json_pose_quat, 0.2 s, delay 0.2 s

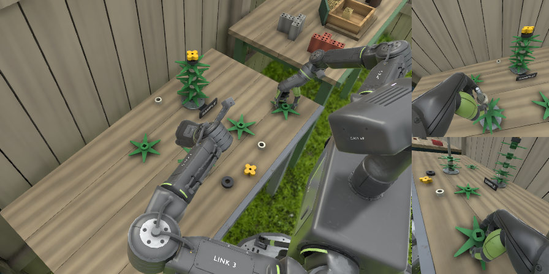R 241 -535 775, -15 39 -91, 93 36 0, 31, tips 16 14 124, 15 77 125, 6 44 75, -10 40 66, -21 39 59. L 447 -124 947, -3 -39 -92, -100 8 0, 12, tips 15 -28 124, 15 -66 125, 7 -43 68, -10 -42 60, -21 -40 55. Base. Camera 199 407 1730, 23 -56 -80, -91 -41 2
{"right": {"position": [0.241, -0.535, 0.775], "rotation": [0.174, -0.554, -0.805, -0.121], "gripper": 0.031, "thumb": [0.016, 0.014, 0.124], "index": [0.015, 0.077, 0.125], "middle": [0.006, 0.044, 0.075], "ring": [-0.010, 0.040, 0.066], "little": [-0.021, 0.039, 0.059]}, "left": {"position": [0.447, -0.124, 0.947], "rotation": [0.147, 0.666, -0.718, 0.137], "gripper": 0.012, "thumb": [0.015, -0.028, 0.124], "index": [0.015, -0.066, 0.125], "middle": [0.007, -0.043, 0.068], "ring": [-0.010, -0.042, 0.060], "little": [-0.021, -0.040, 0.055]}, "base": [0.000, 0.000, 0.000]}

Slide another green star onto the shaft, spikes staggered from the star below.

{"right": {"position": [0.242, -0.534, 0.775], "rotation": [0.173, -0.554, -0.805, -0.122], "gripper": 0.013, "thumb": [0.016, 0.025, 0.123], "index": [0.016, 0.065, 0.124], "middle": [0.006, 0.044, 0.070], "ring": [-0.010, 0.040, 0.061], "little": [-0.020, 0.040, 0.055]}, "left": {"position": [0.447, -0.124, 0.881], "rotation": [0.146, 0.665, -0.718, 0.141], "gripper": 0.000, "thumb": [0.016, -0.033, 0.124], "index": [0.016, -0.061, 0.124], "ring": [-0.011, -0.042, 0.060], "little": [-0.021, -0.039, 0.056]}}
